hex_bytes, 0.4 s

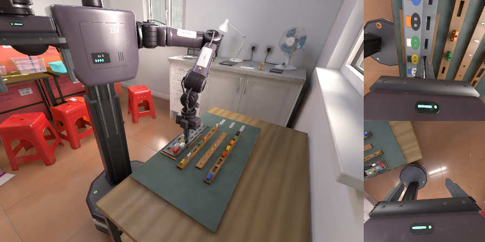R -306 114 353, 0 100 0, -75 0 -66, 110. L 42 480 660, 0 100 0, 83 0 -55, 3. Base. Camera 536, 2 50 86, 100 -3 0

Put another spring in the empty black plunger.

8008008008008008000007FE7FD80B808803802E1F800800800
